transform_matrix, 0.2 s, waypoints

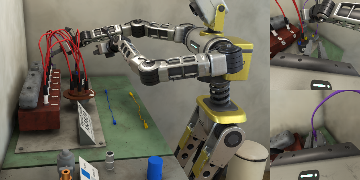R 759 -440 177, 85 -23 -48, -26 -97 0, 12. L 522 -261 230, 51 -76 -41, -83 -55 0, 20. Base. Camera 571 1270 608, -15 -92 -35, -99 14 4
right matrix: 0.460 -0.259 0.849 0.759 -0.128 -0.966 -0.226 -0.440 0.879 -0.005 -0.478 0.177; gripper: 0.012
left matrix: 0.226 -0.833 0.506 0.522 -0.344 -0.554 -0.758 -0.261 0.912 -0.003 -0.411 0.230; gripper: 0.020
base: 0.000 0.000 0.000

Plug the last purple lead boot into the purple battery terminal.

right matrix: 0.457 -0.271 0.847 0.767 -0.130 -0.963 -0.237 -0.438 0.880 -0.002 -0.475 0.171; gripper: 0.000
left matrix: 0.225 -0.833 0.505 0.522 -0.343 -0.553 -0.759 -0.261 0.912 -0.003 -0.410 0.230
